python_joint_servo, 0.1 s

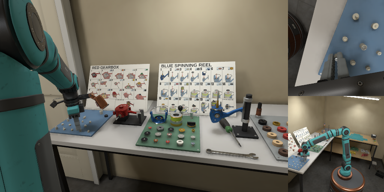R joints -34 8 108 0 64 86, 595 355 27, 0 0 -100, 79 61 0, 8. Base. Camera -18 -216 430, 89 31 -33, 31 -95 -7
arm.servo_j([-0.588, 0.138, 1.890, -0.005, 1.110, 1.503])
arm.gripper.move(0.008)
base.move(0.000, 0.000, 0.000)

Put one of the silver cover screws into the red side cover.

arm.servo_j([-0.588, 0.139, 1.890, -0.005, 1.110, 1.503])
arm.gripper.move(0.005)
